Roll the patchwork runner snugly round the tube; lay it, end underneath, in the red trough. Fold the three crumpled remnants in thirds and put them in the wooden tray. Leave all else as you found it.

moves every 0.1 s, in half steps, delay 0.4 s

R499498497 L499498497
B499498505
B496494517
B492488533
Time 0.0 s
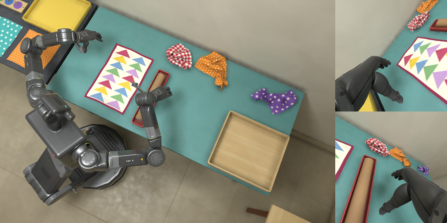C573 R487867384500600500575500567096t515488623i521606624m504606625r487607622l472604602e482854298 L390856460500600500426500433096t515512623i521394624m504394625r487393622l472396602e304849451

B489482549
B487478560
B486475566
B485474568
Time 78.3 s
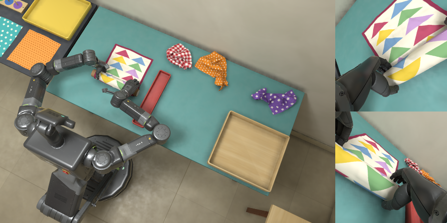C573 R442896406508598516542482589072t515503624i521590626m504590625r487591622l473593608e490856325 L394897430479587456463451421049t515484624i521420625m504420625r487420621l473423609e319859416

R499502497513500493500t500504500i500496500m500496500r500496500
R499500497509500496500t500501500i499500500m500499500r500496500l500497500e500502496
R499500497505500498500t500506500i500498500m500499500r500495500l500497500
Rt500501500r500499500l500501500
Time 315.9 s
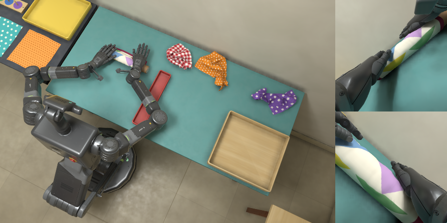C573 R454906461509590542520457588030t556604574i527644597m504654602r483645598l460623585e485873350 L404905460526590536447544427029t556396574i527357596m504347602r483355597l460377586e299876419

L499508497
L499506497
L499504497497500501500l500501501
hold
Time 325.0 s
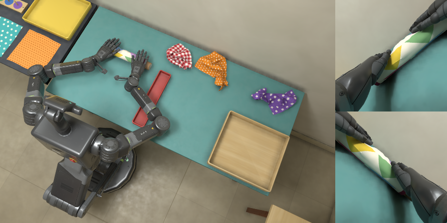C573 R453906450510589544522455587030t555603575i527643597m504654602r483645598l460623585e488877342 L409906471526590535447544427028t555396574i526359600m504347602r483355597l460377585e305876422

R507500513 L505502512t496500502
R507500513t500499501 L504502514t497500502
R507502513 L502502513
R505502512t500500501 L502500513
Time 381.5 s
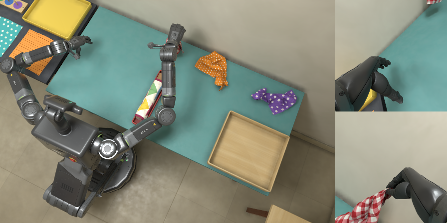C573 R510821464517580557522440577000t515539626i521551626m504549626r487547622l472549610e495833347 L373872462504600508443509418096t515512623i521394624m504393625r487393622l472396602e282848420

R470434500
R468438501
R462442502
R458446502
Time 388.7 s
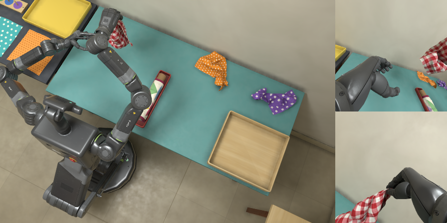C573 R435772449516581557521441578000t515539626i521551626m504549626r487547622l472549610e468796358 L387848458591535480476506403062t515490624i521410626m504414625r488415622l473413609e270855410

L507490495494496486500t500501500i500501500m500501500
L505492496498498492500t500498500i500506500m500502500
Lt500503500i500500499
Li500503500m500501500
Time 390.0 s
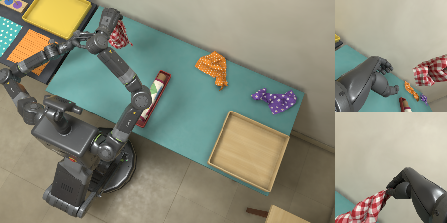C573 R435772449516581557521441578000t515539626i521551626m504549626r487547622l472549610e468796358 L390842458598509483483500402049t515485624i521421625m504420625r488420622l473418609e272862409

R499500488500488500500 L497496496498504499500m500501500r500501500l500501500
R500500484500480500500 L498494495498508499500
R499500481500474500500 L498494495499508497500i500501500e491472500
R497500480499470502500 L496494495499508497500
R497500480499470502500 L495494497499510497500t500499500
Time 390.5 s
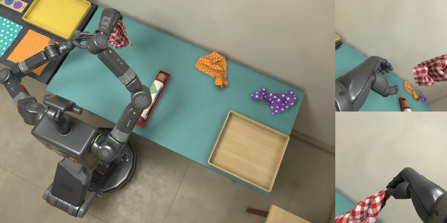C573 R435772449515581557520441578000t515539626i521551626m504549626r487547622l472549610e468796358 L391842458598508483483500402049t515485624i521421625m504420625r488420622l473418609e272862409

R496500482500470500500 L495494497499510497500
R496500482500470500500 L495492497499510497500
R496500482500470500500 L496492495499510497500m500501500
R497500480499470502500 L498492495499510497500r500501500l500501500
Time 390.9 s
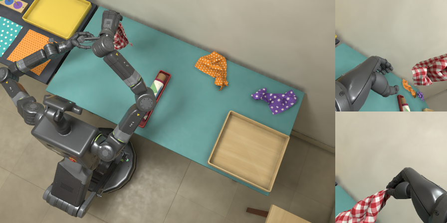C573 R434773446506581559507441581000t514539626i521551626m504549626r487547622l472549610e474799356 L390842457597507477477499403049t515485624i521421625m504421625r488421622l473419609e270857409

R499500481500470500500 L498494495499510497500i500501500
R499500481500470500500 L496494495499510497500
R496502482500470500500 L496494495500510496500
R496502482499470502500i500491497 L496492495500508496500
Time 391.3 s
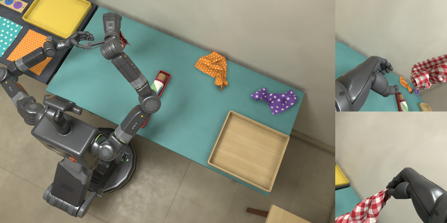C573 R433773443493581558490441580000t514540626i521551626m504549626r487547622l472549610e478804355 L389841457595505471471499404048t515484624i521421625m504421625r488421622l473419609e270858409

R496502482499470502500 L496492495499510497500
R496500482500470500500e503512504 L498492495499510497500
R496500482500470500500 L501494489499510497500e510512503
R496500482500470500500 L507494483497512496500r500501500l500501500
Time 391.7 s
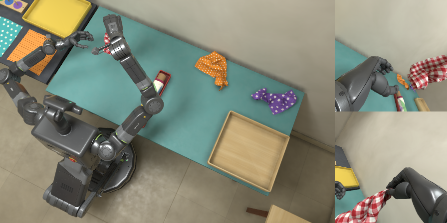C573 R431774440482581556474441577000t514540626i521550626m504549626r487547622l472549610e480808356 L388840456593503464464499407047t515484624i521422625m504422625r488421622l472419609e271862409

R496500482499470502500 L509490480499512497500t500495500i500502500m500502500
R495504484499470502500 L513496475499514497500t500499500i500500501m500501500
R497502485500470500500 L513496475499512497500i500501500
R495502484500470500500 L513496475497514496500
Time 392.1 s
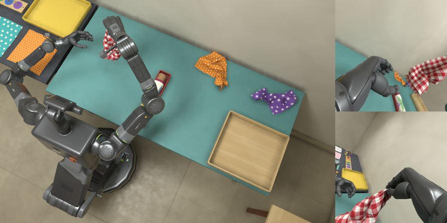C573 R430775437471581550459442570000t514540626i522550626m504549626r487547622l472549610e481811357 L387839455591500458458499409047t515484624i521422625m504422625r488421622l472419609e273865409

R496502482500470500500 L513494475497512496500
R496502482500470500500 L514494474499512497500
R495502484500470500500 L514494474498512499500
R495502484500470500500 L514494474498514499500
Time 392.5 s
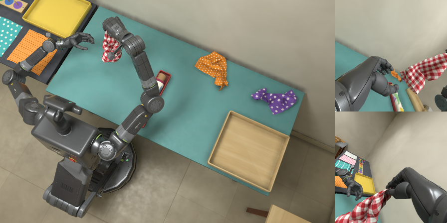C573 R429775434460581543446442560000t514540626i522550626m504549626r487547622l472549610e480813359 L389838451587498450450500413044t515483624i521423626m504423625r488422622l472420609e276868410

R495502484500470500500 L514494474497514496500
R495502484500470500500 L514494474499514497500
R495502484500470500500 L513496475499512497500
R493502483500470500500 L513494475499512497500
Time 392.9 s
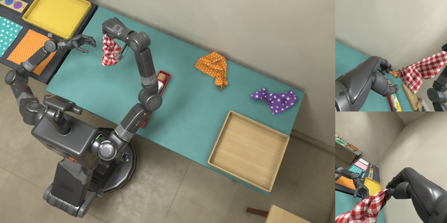C573 R427776430453581534434442548000t514540626i522550626m504549626r487547622l472549610e477814362 L391837446582496443443499418045t515483624i521424625m504423625r488422622l472420609e279870411

R495502484500474500500 L512496477499512497500
R496500486500478500500 L511496479498510499500t500499500r500501500l500501500
R498500487500482500500 L509496484498508499500m500501500
R498500490500486500500 L508496486498506499500
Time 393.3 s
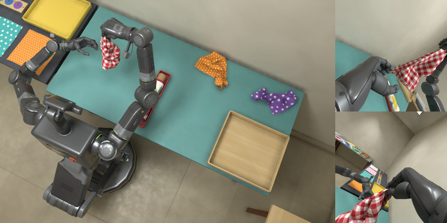C573 R426777428446581524426441533000t514540626i522550625m504550627r487547622l472549610e472813365 L394837441577494436436499423045t515483624i521424625m504423625r488422622l472420609e282872413

hold
R500498496
hold
hold
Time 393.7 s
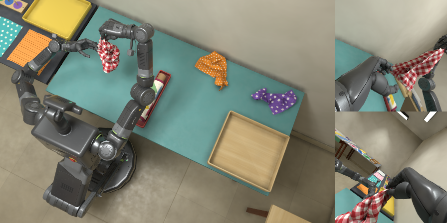C573 R425777425443581515422441521000t514540626i522549625m504550627r487547622l472549610e468811367 L396836437572492431431499428044t515483624i521424625m504423625r488423622l472421609e285874413

hold
hold
hold
hold
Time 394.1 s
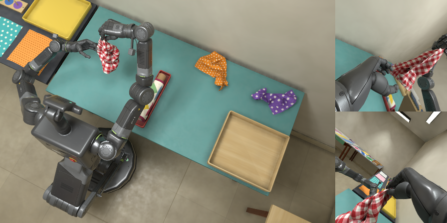C573 R424777425443581513421441518000t514540626i522549625m504550627r487547622l472549610e467810368 L396836437571491430430499429043t515483624i521424625m504424625r488423622l472421609e285874414

hold
hold
hold
hold
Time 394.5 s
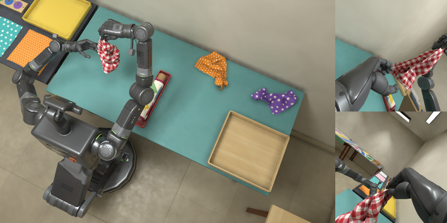C573 R424777425443581513421441518000t514540626i522549625m504550627r487547622l472549610e467810368 L396836437571491430430499429043t515483624i521424625m504424625r488423622l472421609e285874414

hold
L505496496504504497500m500499500
L508496493505508496500t500501500i500499500r500499500l500499500
L515494492506512492500
L519492490507516490500i500499500m500499500
L521492491510516490500t500501500l500499500
L519492490510516490500t500501500i500499500m500499500r500499500
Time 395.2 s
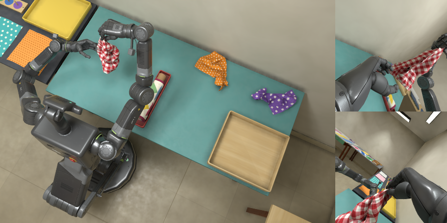C573 R424777425443581513421441518000t514540626i522549625m504550627r487547622l472549610e467810368 L396836437570491429429501430044t515483624i521424625m504424625r488423622l472421609e286875414

L520492488510516490500
L520492488508518489500t500501500
L521492486508518489500e548504512
L522492485507518490500
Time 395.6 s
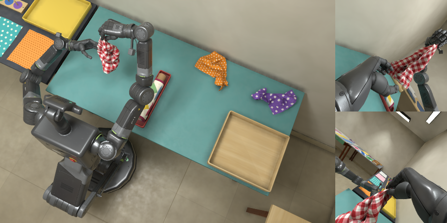C573 R425777425443581513421441518000t514540626i522549625m504550627r487547622l472549610e467810368 L399835435561491422422509438046t515484624i521423625m504423625r488422622l472420609e294878416

L523494483506520492500
L522496480504520493500
L519496481503514495500
L515496481502506496500
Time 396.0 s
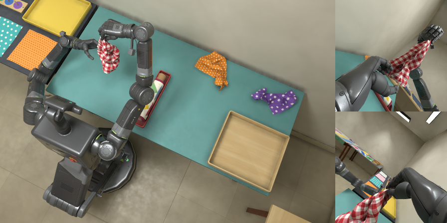C573 R425777425443581513421441518000t514540626i522549625m504550627r487547622l472549610e467810368 L403834433551492414416519449047t515484624i521422625m504422625r488421622l472420609e303881418

L509496482501502498500
L507498483
L507498488
L506498489
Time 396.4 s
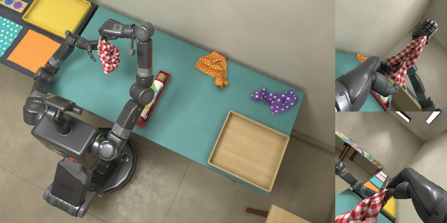C573 R425777425443581513421441518000t514540626i522549625m504550627r487547622l472549610e467810368 L407833430540492409412524459047t515484624i521422625m504422625r488421622l472420609e312881420

hold
hold
hold
hold
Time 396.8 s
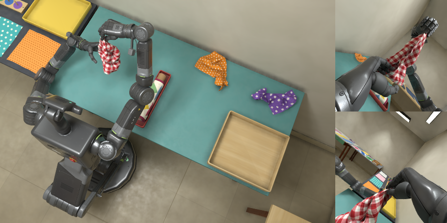C573 R425777425443581513421441518000t514540626i522549625m504550627r487547622l472549610e467810368 L408833427540492409412524459047t515484624i521422625m504422625r488421622l472420609e313882420

hold
hold
L498498499
hold
hold
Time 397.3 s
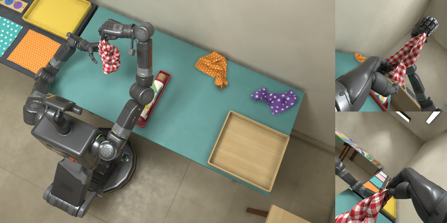C573 R425777425443581513421441518000t514540626i522549625m504550627r487547622l472549610e467810368 L408833427540492409412524459047t515484624i521422625m504422625r488421622l472420609e313882420

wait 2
L500498496t500497500i500502500m500503500r500503500l500503500
L502498496t500492500i500507500m500508500r500508500l500508500
L502498496t500488500i500512500m500511500r500512500l500511500
L502496496t500496500i500502500m500501500r500505500l500505500
L503496495i500501500m500501500r500501500
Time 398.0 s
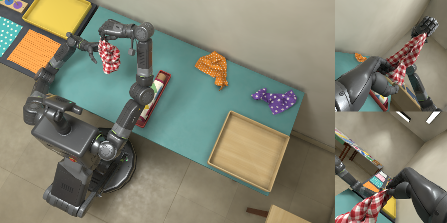C573 R425777425443581513421441518000t514540626i522549625m504550627r487547622l472549610e467810368 L408833427540492409412524459047t515484624i521422625m504422625r488421622l472420609e313882420

Lt500497500i500504500m500505500r500505500l500505500
L503498495i500505500m500505500
L502498496t500495500i500505500m500506500r500506500l501505500
L502498496t500495500i500505500m500506500r500506500l501506500
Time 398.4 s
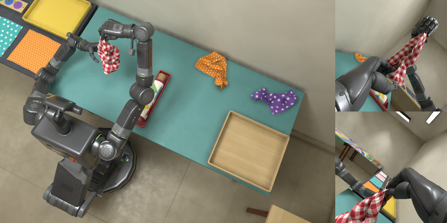C573 R425777425443581513421441518000t514540626i522549625m504550627r487547622l472549610e467810368 L408833427540492409412524459029t515475624i521431625m504431625r488432622l472429609e313882420

Lt500495500i500505500r500506500
Lt500496500i500505500m500506500r500506500l500505500
Lt500495500i500505500m500506500r500506500l500505500
Lt500495500i500505500m500506500r500506500l500505500
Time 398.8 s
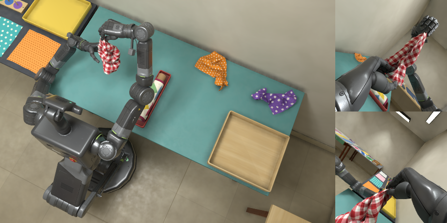C573 R425777425443581513421441518000t514540626i522549625m504550627r487547622l472549610e467810368 L409833426540492409412524459023t515472624i521434625m504435626r488436622l472434609e313882420

Lt500495500i500506500m500506500r500505500l500505500
Lt500495500i500506500m500505500l500505500
Lt500495500i500506500m500506500r500504499l500505500
Lt500495500i500506499m500506499r500505499l500505500
